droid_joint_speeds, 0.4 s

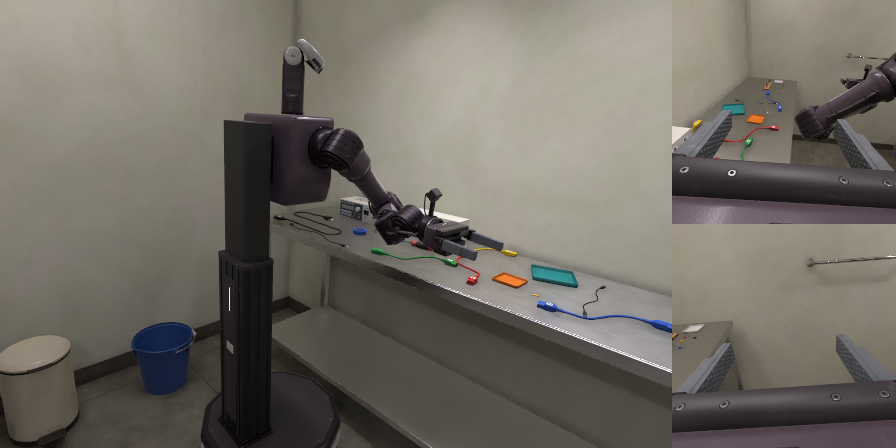R joints 52 -4 124 134 -40 -36 153, 83 -689 256, 2 -100 -7, -100 -2 2, 110. L joints 6 40 18 142 -65 26 -109, 353 65 388, 16 -98 -7, -99 -16 -3, 110. Torso joints 773. Base. Camera -690 -1063 506, 65 72 -26, 75 -66 6

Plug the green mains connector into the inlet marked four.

[0.00, 0.00, 0.00, 0.01, 0.00, 0.00, 0.00, 0.00, 0.00, 0.00, 0.00, 0.00, 0.00, 0.01, 0.00, 0.00, 0.000, 0.084, -0.197, -0.297]
